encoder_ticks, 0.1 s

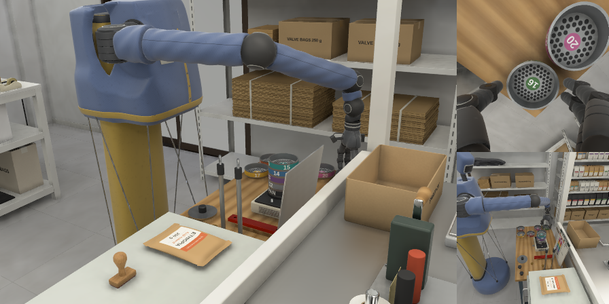R joints 91 -6 -116 62 -67 13 33, 845 195 802, -1 -1 -100, -61 79 0, 116, tips 0 -70 176, 15 68 178, -15 68 178. Torso joints 719. Base. Camera 1410 -1474 1556, -53 77 -36, 83 55 -4
3082,1979,729,2758,1282,2190,2424,116,0,-70,176,15,68,178,-15,68,178,719,0,0,2048

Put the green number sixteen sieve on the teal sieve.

3075,1978,726,2753,1286,2186,2422,116,0,-70,176,15,69,178,-15,69,178,719,0,0,2048
